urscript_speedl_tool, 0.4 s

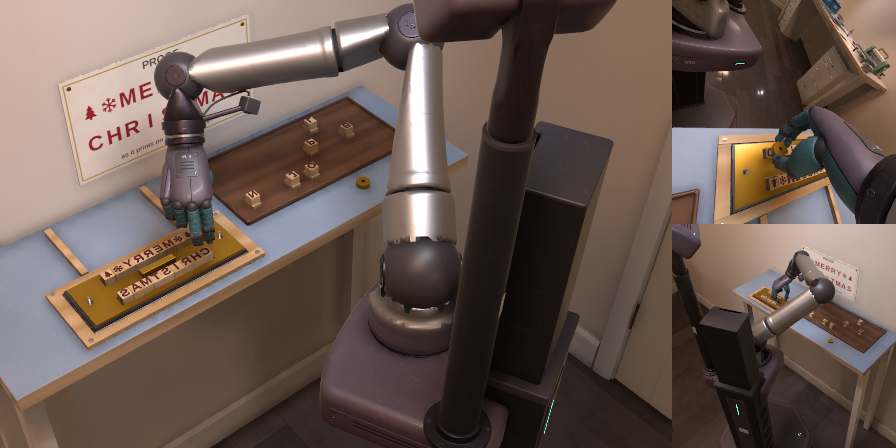R -189 938 1045, 1 100 0, 12 0 -99, 17, tips 15 29 124, 24 62 126, 7 61 125, -10 41 57, -21 41 52. Base. Camera 1013, 1 66 75, 100 -2 0

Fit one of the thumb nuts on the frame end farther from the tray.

speedl(in_tool([-0.226, 0.127, 0.000, -0.01, 0.01, 0.61]), a=5)
rq_move(249)
set_thumb([0.000, 0.000, 0.000])
set_index([0.000, 0.000, 0.000])
set_middle([0.000, 0.000, 0.000])
set_ring([0.000, 0.003, -0.002])
set_little([-0.001, 0.003, -0.003])
set_base([0.000, 0.000, 0.000])
